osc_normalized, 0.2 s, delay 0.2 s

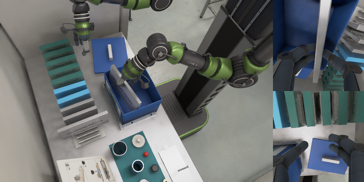R 595 -209 1048, 17 0 -98, 0 -100 0, 42, tips 0 -30 146, 12 29 147, -12 29 147. L 485 27 1044, 14 -13 -98, 98 16 12, 10, tips 0 15 145, 12 -12 146, -12 -13 146. Base. Camera 692 403 1823, -26 -37 -89, -90 43 9

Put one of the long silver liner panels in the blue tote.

[0.000, 0.000, 0.000, 0.000, 0.000, 0.000, 0.33, 0.000, 0.000, 0.000, 0.000, 0.000, 0.000, 0.000, 0.000, 0.000, 0.031, 0.002, -0.084, 0.019, -0.046, -0.071, 1.00, 0.000, 0.000, 0.000, 0.000, 0.000, 0.000, 0.000, 0.000, 0.000, 0.000, 0.000, 0.000]
